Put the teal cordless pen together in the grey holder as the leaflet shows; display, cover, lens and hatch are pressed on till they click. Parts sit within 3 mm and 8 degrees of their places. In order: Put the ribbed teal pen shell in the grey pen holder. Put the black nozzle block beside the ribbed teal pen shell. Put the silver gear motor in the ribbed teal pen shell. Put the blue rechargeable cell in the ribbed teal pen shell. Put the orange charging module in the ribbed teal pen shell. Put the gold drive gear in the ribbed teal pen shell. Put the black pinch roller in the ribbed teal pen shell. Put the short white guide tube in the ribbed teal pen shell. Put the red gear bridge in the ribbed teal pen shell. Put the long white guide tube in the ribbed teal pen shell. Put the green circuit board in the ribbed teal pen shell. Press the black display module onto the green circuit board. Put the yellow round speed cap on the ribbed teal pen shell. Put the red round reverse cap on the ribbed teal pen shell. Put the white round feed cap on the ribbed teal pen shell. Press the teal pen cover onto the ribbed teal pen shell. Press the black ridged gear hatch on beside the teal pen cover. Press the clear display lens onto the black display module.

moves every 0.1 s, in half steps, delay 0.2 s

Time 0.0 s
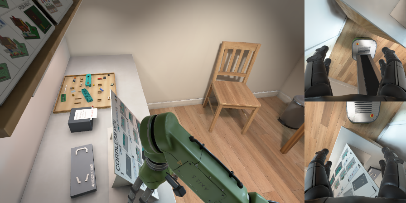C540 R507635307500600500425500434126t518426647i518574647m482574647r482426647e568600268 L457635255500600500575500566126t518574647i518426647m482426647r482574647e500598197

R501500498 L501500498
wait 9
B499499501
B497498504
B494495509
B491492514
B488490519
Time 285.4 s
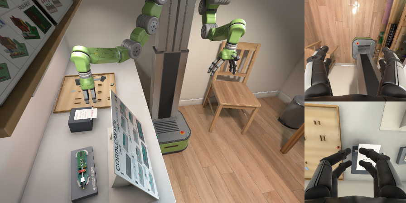C540 R424654433502600499528499404017t519484647i518517647m482517646r482483646e475602489 L612627478500600500402500479126t518574647i518426647m482426647r482574647e604590550

R510518613502518501500
R511516616502518501500
R511516616503518499500
R511516616503518499500
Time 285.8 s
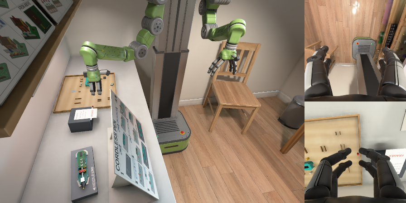C540 R426658460501600499513499401017t519483647i518517647m482517646r482483646e484610505 L612627478500600500402500479126t518574647i518426647m482426647r482574647e604590550

R511518616502518501500
R509516615502518501500
R509516615502518501500
R510518610502518501500
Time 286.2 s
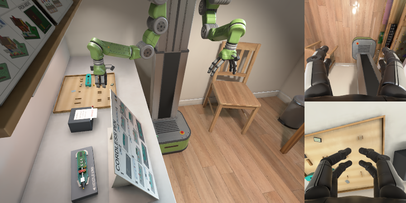C540 R428662484501600499500499400017t519483647i518517647m482517646r482483646e494614516 L613627478500600500402500479126t518574647i518426647m482426647r482574647e604590550

R509518605503516499500
R508520595504514501500
R507522582504514501500
R505526564502510501500
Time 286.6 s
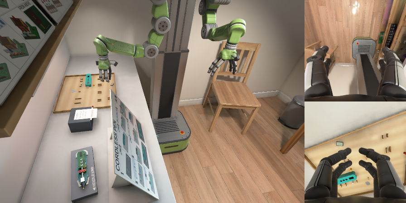C540 R429665506500600499488499401017t519483647i518517647m482517646r482483646e503616522 L613627478500600500402500479126t518574647i518426647m482426647r482574647e604590550

R505530547502506501500
R503532524502504501500
R502528508
R500516500
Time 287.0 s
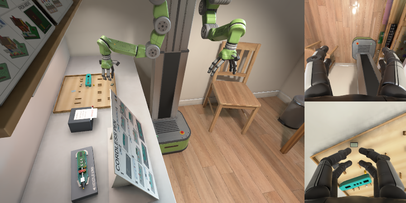C540 R430670517500600499482499402017t519483647i518517647m482517646r482483646e507616523 L613627478500600500402500479126t518574647i518426647m482426647r482574647e604590550

hold
hold
hold
hold
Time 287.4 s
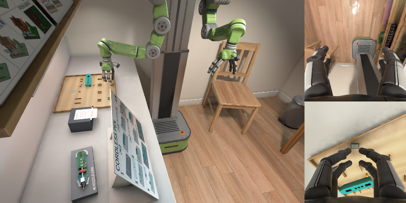C540 R430674518500600500481500402017t519483647i518517647m482517646r482483646e507617523 L613627478500600500402500479126t518574647i518426647m482426647r482574647e604590550

R501516503500502500500
R502530501
R502532501500502500500
R502526501
R502514501
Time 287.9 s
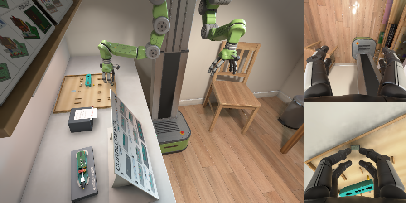C540 R430678518500600500480500402017t519483647i518517647m482517646r482483646e507617523 L613627478500600500402500479126t518574647i518426647m482426647r482574647e604590550

hold
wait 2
R500500500
R500502500
R500504500
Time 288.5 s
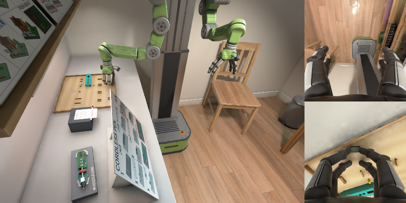C540 R430681519500600500480500402017t519483647i518517647m482517646r482483646e507617523 L613627478500600500402500479126t518574647i518426647m482426647r482574647e604590550

R502504501t500503500i500497500m500498500r500502500
Rt500501500i500495500m500496500r500504500
Rm500495500
Ri500495500m500495500r500504500
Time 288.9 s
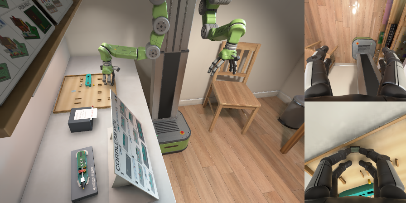C540 R430682518500600500480500402017t519484647i518516646m482516646r482484646e507617523 L613627478500600500402500479126t518574647i518426647m482426647r482574647e604590550

Ri500494499m500495500r500504500
Rm500495500r500504500
Ri500493499m500495500r500505500
Rm500495500r500505500
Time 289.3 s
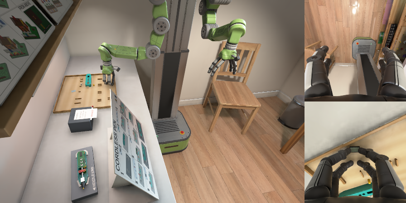C540 R430681518500600500480500402016t519483647i518515647m482511647r482488646e507617523 L613627478500600500402500479126t518574647i518426647m482426647r482574647e604590550

Rm500496500r500505500
Ri500493499
R502502501i500493499
hold
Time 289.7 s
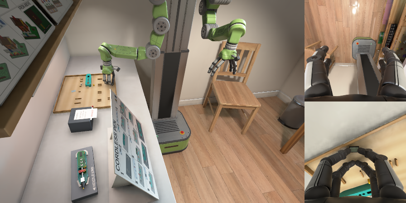C540 R430681518500600500480500402015t519483647i518513647m482507647r482493647e507617523 L613627478500600500402500479126t518574647i518426647m482426647r482574647e604590550

Ri500493499
Rt500504499i500495498m500494498r500506498
Rt500507497i500491496m500489495r500511495
hold
hold
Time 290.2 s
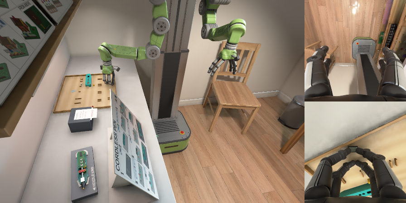C540 R430681518500600500480500402010t519483647i518509647m482507647r482493647e507617523 L613627478500600500402500479126t518574647i518426647m482426647r482574647e604590550

hold
R502494501
R502482501
R502466501
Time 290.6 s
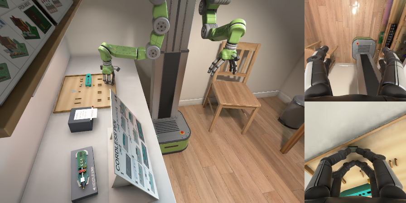C540 R430681518500600500480500402010t519483647i518509647m482506647r482494647e507617523 L613627478500600500402500479126t518574647i518426647m482426647r482574647e604590550

R502456501
R500448500
R500444500
R502450501
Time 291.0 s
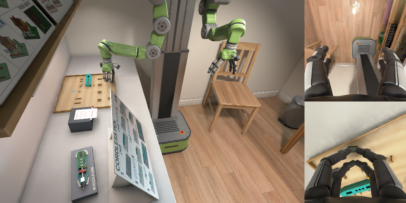C540 R431676518500600500480500402010t519483647i518509647m482506647r482494647e507617523 L612627478500600500402500479126t518574647i518426647m482426647r482574647e604590550

R499460502
R499476502
hold
hold
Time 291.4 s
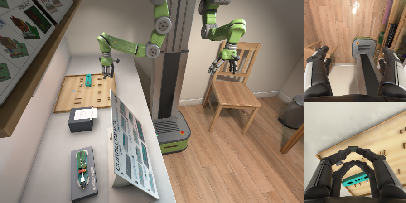C540 R430665518499600500480500402010t519483647i518509647m482506647r482494647e506616523 L613627478500600500402500479126t518574647i518426647m482426647r482574647e604590550

hold
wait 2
R503500499
hold
hold
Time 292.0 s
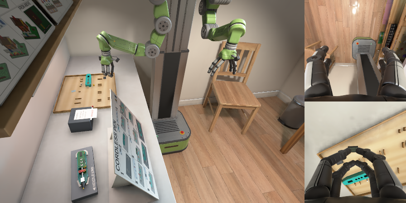C540 R430664518500600500480500402010t519483647i518509647m482506647r482494647e506615523 L613627478500600500402500479126t518574647i518426647m482426647r482574647e604590550

hold
B502500500
B509500500
R500500500 B520500500
B530500500
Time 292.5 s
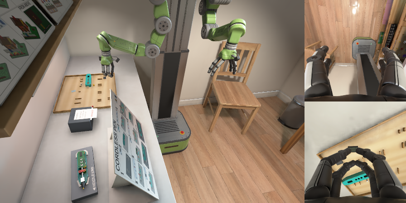C540 R430664518500600500480500402010t519483647i518509647m482506647r482494647e506615523 L613627478500600500402500479126t518574647i518426647m482426647r482574647e604590550

B539501500
R504500491 B547501500
B554500500
B558500500
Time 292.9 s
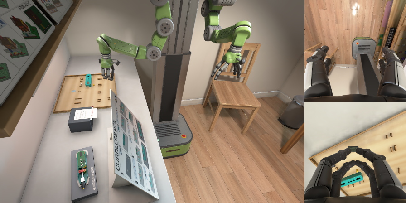C540 R433664505500600500480500402010t519483647i518509647m482506647r482494647e508615512 L616627465500600500402500479126t518574647i518426647m482426647r482574647e606590538

B559501500
B559501499
B558500499
B554500500
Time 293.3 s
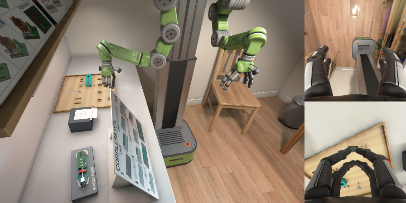C540 R439664480500600500480500402010t519483647i518509647m482506647r482494647e514615489 L621627440500600500402500479126t518574647i518426647m482426647r482574647e612590515

B549501500
B542501500
B534500500
B524500500
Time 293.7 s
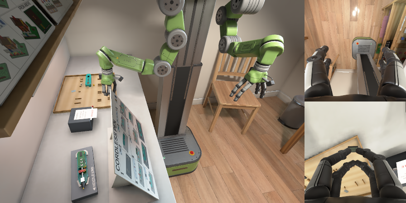C540 R444664458500600500480500402010t519483647i518509647m482506647r482494647e519615466 L626627418500600500402500479126t518574647i518426647m482426647r482574647e617590493

B513500500
hold
hold
hold
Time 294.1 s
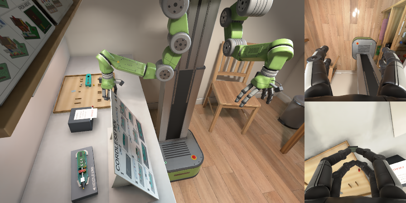C540 R446664450500600500480500402010t519483647i518509647m482506647r482494647e521615455 L628628409500600500402500479126t518574647i518426647m482426647r482574647e619590482

hold
hold
hold
hold
